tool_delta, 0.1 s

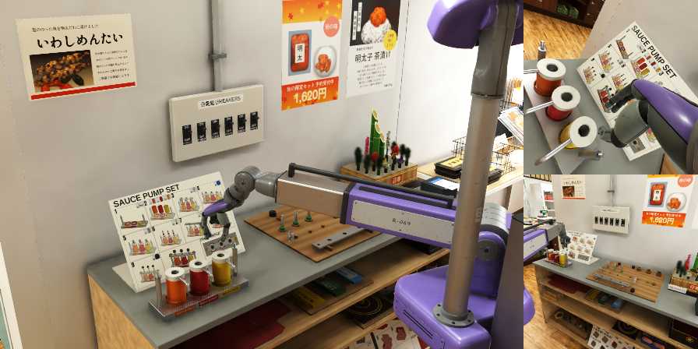R -148 755 1433, 0 100 -1, -91 1 40, 35, tips 15 22 122, 24 72 123, 6 72 123, -9 32 78, -19 32 71. Base. Camera 925, 0 36 93, 100 0 0

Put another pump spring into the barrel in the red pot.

R443482503500499509501t500500500m500500500r500500499l501500500
